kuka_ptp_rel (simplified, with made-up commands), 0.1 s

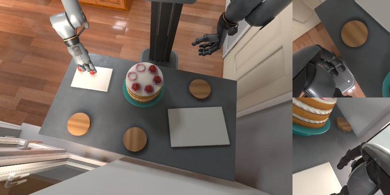R joints 30 113 -53 127 101 -23 -7, 473 -368 947, 0 0 -100, 86 52 0, 33, tips 17 12 123, 27 80 125, 6 44 75, -13 41 67. L joints 102 98 -100 128 -67 70 -46, 396 147 1068, 1 -74 -67, 1 -67 74, 51, tips 17 -13 123, 27 -80 124, 6 -81 124, -16 -80 121. Torso joints 672. Base. Camera 841 -39 1614, -32 -4 -95, -11 99 0

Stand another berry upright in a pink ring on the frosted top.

R: PTP_REL {A1 0.01, A2 -1.15, A3 -1.46, A4 -3.45, A5 8.18, A6 -1.02, A7 -11.95}
R: GRIP(32.9)
L: PTP_REL {A1 -0.02, A2 -0.04, A3 -0.02, A4 -0.07, A5 0.01, A6 -0.01, A7 -0.04}
L: GRIP(51.2)
